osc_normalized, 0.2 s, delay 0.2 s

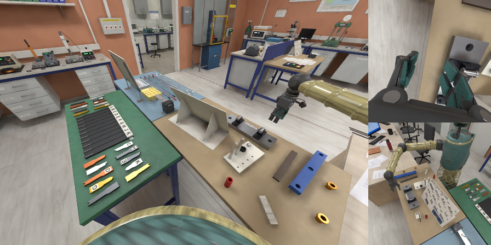R 898 -335 125, 0 0 -100, -78 62 0, 58. Base. Camera 130 26 612, 72 24 -65, 32 -95 0

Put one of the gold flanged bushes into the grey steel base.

[-0.080, -0.051, 0.008, 0.000, 0.000, 0.000, -0.04, 0.000, 0.000, 0.000]
